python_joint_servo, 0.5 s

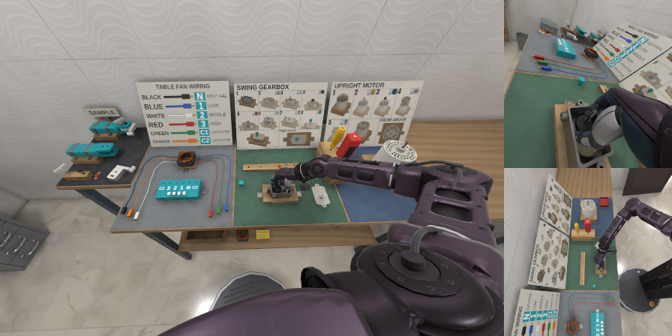R joints 48 70 -81 103 93 -27 -11, 423 -224 873, -13 23 -97, 82 57 3, 17, tips 11 19 104, 12 60 105, 5 38 53, -8 36 47, -18 35 43. Torso joints 735. Base. Head -17 52. Camera 122 -25 1449, 59 -18 -79, -29 -96 0
arm.servo_j([0.843, 1.224, -1.405, 1.797, 1.615, -0.469, -0.191])
arm.gripper.move(0.017)
arm.move_thumb(0.011, 0.019, 0.104)
arm.move_index(0.012, 0.060, 0.105)
arm.move_middle(0.005, 0.038, 0.053)
arm.move_ring(-0.008, 0.036, 0.047)
arm.move_little(-0.018, 0.035, 0.043)
torso.move(0.735)
base.move(0.000, 0.000, 0.000)
head.move(-0.297, 0.909)

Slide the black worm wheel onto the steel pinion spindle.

arm.servo_j([0.864, 1.244, -1.395, 1.831, 1.602, -0.495, -0.158])
arm.gripper.move(0.025)
arm.move_thumb(0.011, 0.015, 0.104)
arm.move_index(0.012, 0.066, 0.105)
arm.move_ring(-0.009, 0.036, 0.047)
